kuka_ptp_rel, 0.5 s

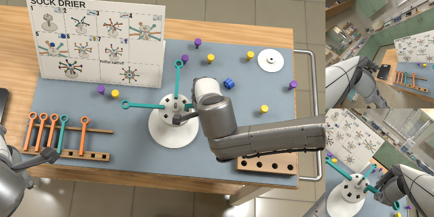R joints 14 100 -40 139 37 -71 106, 473 -482 218, 0 1 -100, 77 -64 0, 5, tips 16 38 134, 26 58 136, 6 60 135, -11 61 131. L joints 107 38 -65 96 -104 96 -101, 558 -49 483, 0 0 -100, -100 0 0, 104, tips 9 10 133, 25 -112 135, 6 -113 135, -11 -113 131. Torso joints 849. Base. Camera 258 -165 1165, 27 -23 -94, -64 -77 1

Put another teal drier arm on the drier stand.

R: PTP_REL {A1 -1.13, A2 -2.10, A3 -1.08, A4 -0.87, A5 -2.81, A6 -0.61, A7 0.91}
R: GRIP(0.0)
R: SET_middle({middle_x 0.2, middle_y 0.5, middle_z 1.1})
L: PTP_REL {A1 0.03, A2 0.10, A3 0.05, A4 0.21, A5 0.04, A6 0.06, A7 0.13}
